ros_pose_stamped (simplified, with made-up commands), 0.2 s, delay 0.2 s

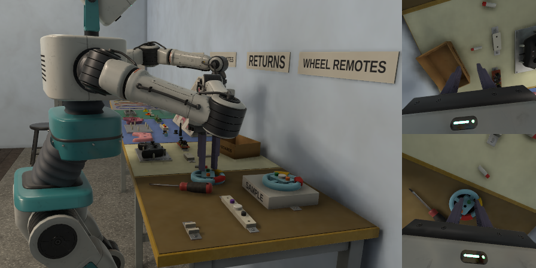R 387 -170 39, 0 0 -100, 100 5 0, 34. L 548 70 95, 0 0 -100, -96 27 0, 48. Base. Camera -132 -1104 379, 45 86 -22, 89 -46 4
right_pose: {position: {x: 0.3874, y: -0.1700, z: 0.0391}, orientation: {x: -0.687, y: -0.726, z: 0.001, w: 0.001}}
right_gripper: {position: 0.0345}
left_pose: {position: {x: 0.5484, y: 0.0705, z: 0.0949}, orientation: {x: 0.605, y: -0.796, z: -0.001, w: 0.000}}
left_gripper: {position: 0.0481}
base: {forward: 0.0000, left: 0.0000, turn_left: 0.000}

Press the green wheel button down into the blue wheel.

right_pose: {position: {x: 0.4091, y: -0.1681, z: 0.0420}, orientation: {x: -0.687, y: -0.726, z: 0.001, w: 0.000}}
left_pose: {position: {x: 0.5481, y: 0.0705, z: 0.0948}, orientation: {x: 0.605, y: -0.796, z: -0.001, w: 0.000}}
base: {forward: 0.0001, left: 0.0001, turn_left: 0.000}
